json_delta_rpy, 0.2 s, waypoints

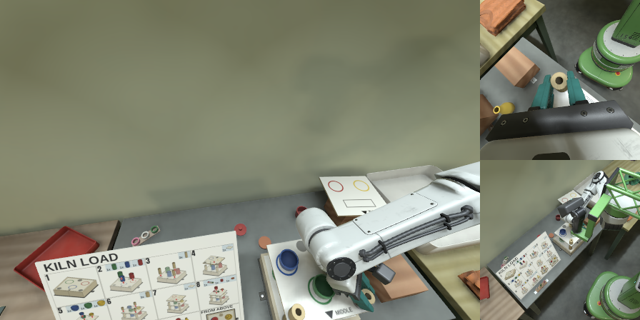R 523 -146 951, -55 -45 -71, -64 77 0, 28. Base. Camera 522 169 1476, 71 -23 -67, -31 -95 0

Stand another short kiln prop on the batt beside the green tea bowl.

{"arm": {"position": {"x": 0.1, "y": -0.2, "z": -1.5}, "rotation": {"roll": -0.1, "pitch": -0.4, "yaw": 0.0}, "grip": 0.49}, "base": {"forward": 0.0, "left": -0.1, "turn_left": 0.0}}
